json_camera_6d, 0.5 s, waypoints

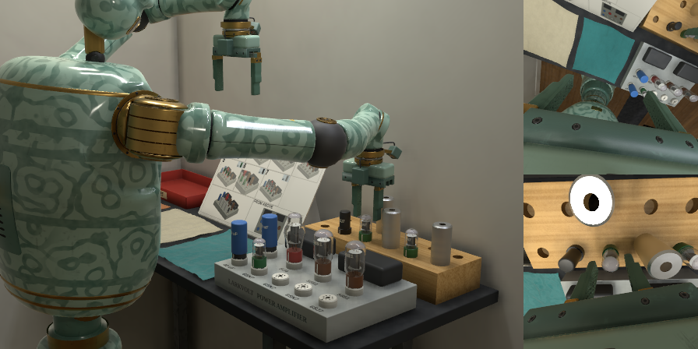R 243 89 1686, 1 97 24, 76 15 -63, 42. L -58 -202 1706, 1 97 24, 73 16 -67, 110. Base. Camera 624, 0 -97 -24
{"right": {"position": [0.243, 0.089, 1.686], "rotation": [0.644, -0.189, 0.741, 0.765, 0.151, -0.627], "gripper": 0.042}, "left": {"position": [-0.058, -0.202, 1.706], "rotation": [0.687, -0.179, 0.704, 0.726, 0.158, -0.669], "gripper": 0.110}, "base": [0.000, 0.000, 0.000]}

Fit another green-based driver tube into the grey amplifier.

{"right": {"position": [0.243, 0.118, 1.693], "rotation": [0.644, -0.190, 0.741, 0.765, 0.150, -0.627], "gripper": 0.042}, "left": {"position": [-0.058, -0.202, 1.706], "rotation": [0.687, -0.179, 0.704, 0.726, 0.158, -0.669], "gripper": 0.110}, "base": [0.000, 0.000, 0.000]}
